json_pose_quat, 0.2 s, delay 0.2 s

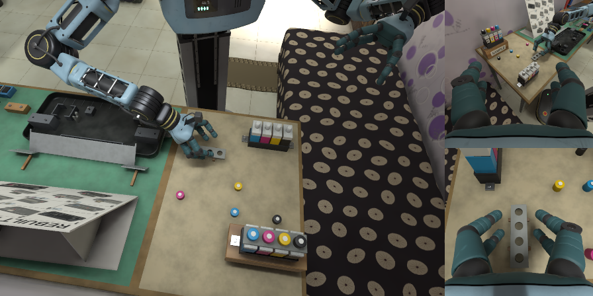R 415 -119 54, 29 62 -73, 90 -43 0, 51, tips 19 -34 131, 19 34 131, -19 34 131, -19 -34 131. L 421 279 291, 32 -85 -41, -94 -35 1, 112, tips 19 66 131, 19 -66 131, -19 -66 131, -19 66 131. Base. Camera 785 -204 679, -48 17 -86, 29 96 3
{"right": {"position": [0.415, -0.119, 0.054], "rotation": [0.197, -0.785, -0.498, -0.310], "gripper": 0.051, "thumb": [0.019, -0.034, 0.131], "index": [0.019, 0.034, 0.131], "middle": [-0.019, 0.034, 0.131], "ring": [-0.019, -0.034, 0.131]}, "left": {"position": [0.421, 0.279, 0.291], "rotation": [0.312, 0.693, -0.476, 0.442], "gripper": 0.112, "thumb": [0.019, 0.066, 0.131], "index": [0.019, -0.066, 0.131], "middle": [-0.019, -0.066, 0.131], "ring": [-0.019, 0.066, 0.131]}, "base": [0.000, 0.000, 0.000]}

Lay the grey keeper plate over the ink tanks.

{"right": {"position": [0.415, -0.119, 0.035], "rotation": [0.197, -0.786, -0.498, -0.309], "gripper": 0.044, "thumb": [0.019, -0.031, 0.131], "index": [0.019, 0.032, 0.131], "middle": [-0.019, 0.031, 0.131], "ring": [-0.019, -0.031, 0.131]}, "left": {"rotation": [0.311, 0.693, -0.476, 0.443]}}
